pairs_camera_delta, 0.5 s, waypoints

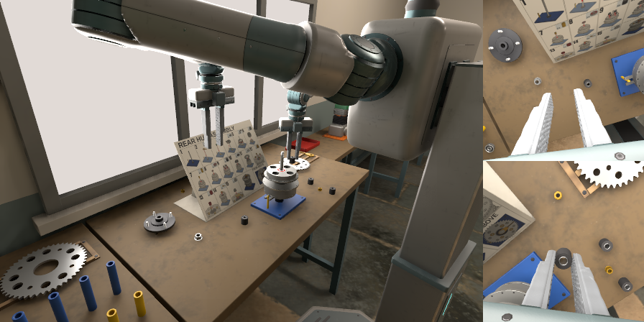R 220 -20 1160, -1 92 40, 100 -1 4, 23. L -86 -56 836, -1 92 40, 78 -25 57, 32. Base. Camera 579, 1 -92 -40

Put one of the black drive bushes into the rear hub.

R: position x=-39 y=-9 z=-128 rotation rx=-0.1 ry=+7.8 rz=+3.2 grip=-23 | L: position x=-1 y=+1 z=+0 | base forward=+0 left=+0 turn_left=+0.0
